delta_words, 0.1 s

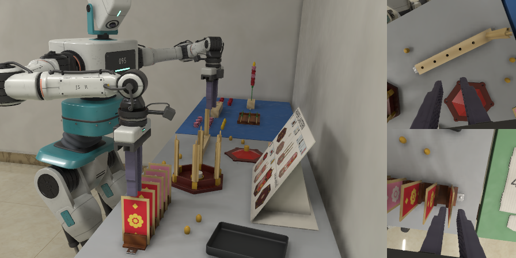R -133 398 820, 0 100 0, -18 0 -98, 20. L 88 345 1545, 1 100 0, 47 0 88, 32. Base. Camera 559, 1 28 96, 100 -3 0

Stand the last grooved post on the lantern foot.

R right 0 tipaway 0 L left 3 down 2 away 51 ccw 6 B500500500
